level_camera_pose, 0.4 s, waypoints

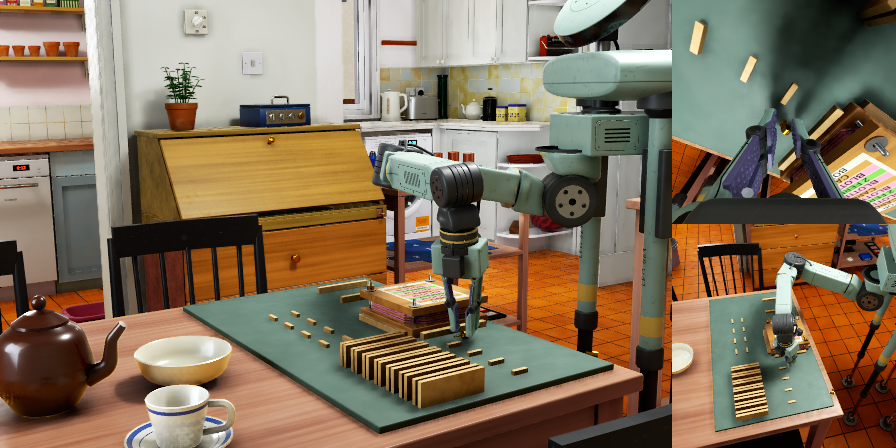R 213 400 1356, 8 99 15, -89 0 45, 18. Base. Camera 1199, 0 16 99, 100 2 0
R553600589508599515411500545018 B500500500

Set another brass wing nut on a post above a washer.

R553604589508599515411500546018
